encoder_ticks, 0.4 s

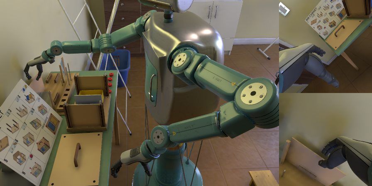R joints 59 30 -31 52 38 -42 16, 725 -362 905, 28 12 -95, 95 -17 26, 26, tips 15 26 125, 24 67 126, 6 67 125. L joints 49 110 -86 140 26 -23 56, 293 379 894, 0 1 -100, -97 26 0, 96, tips 15 12 123, 21 -106 124, 4 -106 125. Torso joints 311. Base. Camera 376 895 1597, -17 -80 -57, -98 21 -1
2714,2387,1697,2642,2486,1573,2231,26,15,26,125,24,67,126,6,67,125,2610,3300,1071,3640,2347,1786,2688,96,15,12,123,21,-106,124,4,-106,125,311,0,0,2048

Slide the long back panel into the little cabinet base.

2722,2373,1695,2606,2492,1594,2213,26,15,26,125,24,67,126,6,67,125,2610,3300,1071,3640,2347,1786,2687,96,15,12,123,21,-106,124,4,-106,125,311,0,0,2048
